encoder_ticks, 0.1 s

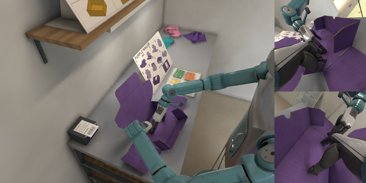R joints 54 13 -59 72 68 -60 -40, 507 10 795, 2 2 -100, 17 99 2, 96, tips 16 -9 122, 21 106 124, 5 107 125. L joints 51 27 -44 77 75 -73 -64, 534 127 830, 13 -1 -99, 0 100 -1, 0, tips 14 -42 122, 19 -54 124, 5 -54 123. Torso joints 296. Base. Camera 279 606 1667, 38 -62 -68, -86 -50 -2
2667,2201,1378,2868,2821,1365,1590,96,16,-9,122,21,106,124,5,107,125,2632,2351,1549,2929,2905,1222,1315,0,14,-42,122,19,-54,124,5,-54,123,296,0,0,2048

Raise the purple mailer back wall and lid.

2660,2192,1371,2836,2819,1371,1579,96,20,-7,124,20,107,124,2,109,126,2636,2329,1542,2863,2917,1213,1291,0,20,-65,111,20,-35,115,5,-48,121,295,0,0,2048
